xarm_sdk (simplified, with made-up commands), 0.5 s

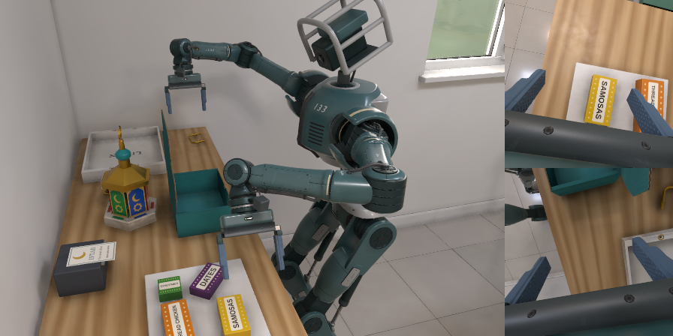R 496 -257 271, -1 19 -98, 100 7 0, 110. L 421 495 160, -2 58 -81, 100 3 0, 110. Base. Camera 572 1170 754, -19 -87 -45, -98 21 0
right.set_servo_cartesian([496.4, -256.9, 270.9, -179.9, -10.9, 94.0])
right.set_gripper_position(850)
left.set_servo_cartesian([420.5, 494.7, 159.7, -179.8, -35.7, 91.4])
left.set_gripper_position(850)
base.move(0.0, 0.0, 0.0)

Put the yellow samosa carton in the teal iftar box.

right.set_servo_cartesian([496.4, -256.9, 271.0, -180.0, -10.9, 94.0])
right.set_gripper_position(523)
left.set_servo_cartesian([430.8, 495.5, 140.2, -179.8, -35.7, 91.4])
left.set_gripper_position(603)
